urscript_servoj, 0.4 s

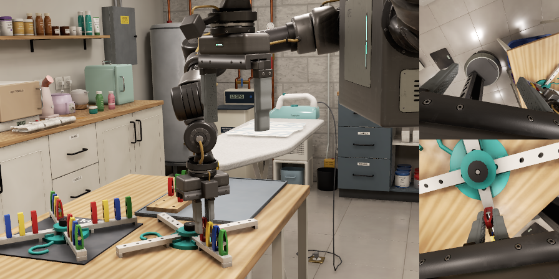R joints 82 9 -111 98 -69 -11 60, 450 -77 57, 1 0 -100, -88 -47 -1, 15. L joints 137 48 -120 136 -73 25 -149, 383 312 355, 0 0 -100, 60 -80 0, 110. Torso joints 839. Base. Camera 400 1124 469, 2 -98 -17, -100 -2 -3
servoj([1.4309, 0.1640, -1.9429, 1.7137, -1.1977, -0.1968, 1.0520]) # right
rq_move(221) # right
servoj([2.3839, 0.8347, -2.0993, 2.3717, -1.2682, 0.4398, -2.6091]) # left
rq_move(0) # left
set_torso([0.839])
set_base([0.000, 0.000, 0.0000])

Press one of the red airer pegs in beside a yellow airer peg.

servoj([1.4125, 0.1605, -1.9511, 1.6870, -1.1834, -0.2033, 1.0298]) # right
rq_move(255) # right
servoj([2.3812, 0.8318, -2.1008, 2.3623, -1.2692, 0.4413, -2.6164]) # left
set_torso([0.838])
set_base([0.000, 0.000, 0.0001])
